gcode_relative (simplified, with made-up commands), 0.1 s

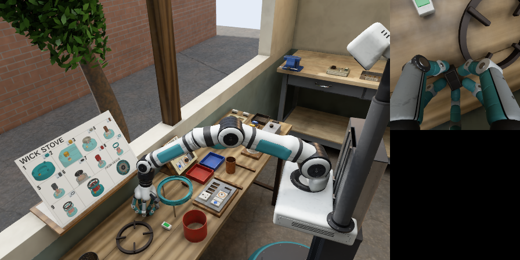R 740 263 44, 5 24 -97, 99 12 8, 37, tips 0 -30 146, 21 -7 143, 12 17 143, -16 25 147, -22 -7 143. Base. Camera 134 960 1056, 35 -76 -54, -92 -39 -5

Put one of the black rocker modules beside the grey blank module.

G91 G1 X-0.2 Y0.0 Z6.8 A0.0 B0.0 C0.0 S22.3
